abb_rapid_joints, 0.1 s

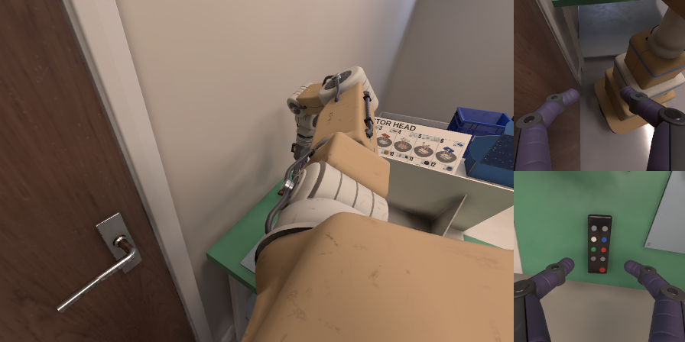R joints 28 106 -63 58 -64 32 -26, 110 -761 898, 4 0 -100, 17 99 0, 59, tips 0 -38 146, 0 38 147. L joints 94 56 -92 115 -54 36 141, 305 150 987, -25 -70 -67, -94 34 0, 49, tips 0 33 146, 0 -33 147. Torso joints 482. Base. Head -72 34. Camera 49 -86 1370, 26 -79 -56, -95 -32 0
T_ROB_R: MoveAbsJ [27.5,105.9,-62.6,58.0,-63.8,31.5,-26.1], vmax, fine, tool0;
T_ROB_R: g_MoveTo 59.1;
T_ROB_R: Set_thumb [0.0,-38.1,145.5];
T_ROB_R: Set_index [0.0,37.6,146.7];
T_ROB_L: MoveAbsJ [94.2,55.6,-91.7,114.5,-54.3,36.5,141.4], vmax, fine, tool0;
T_ROB_L: g_MoveTo 49.2;
T_ROB_L: Set_thumb [0.0,33.1,146.4];
T_ROB_L: Set_index [0.0,-32.7,146.6];
Set_torso [482.0];
Set_base [0.0,0.0,0.0];
Set_head [-71.5,33.7];

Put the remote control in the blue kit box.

T_ROB_R: MoveAbsJ [28.6,103.3,-65.0,56.9,-61.5,30.7,-25.1], vmax, fine, tool0;
T_ROB_R: g_MoveTo 56.2;
T_ROB_R: Set_thumb [0.0,-36.2,145.5];
T_ROB_R: Set_index [0.0,33.6,146.2];
T_ROB_L: g_MoveTo 49.3;
T_ROB_L: Set_thumb [0.0,33.4,146.6];
T_ROB_L: Set_index [0.0,-32.8,146.5];
Set_base [0.2,0.0,0.0];
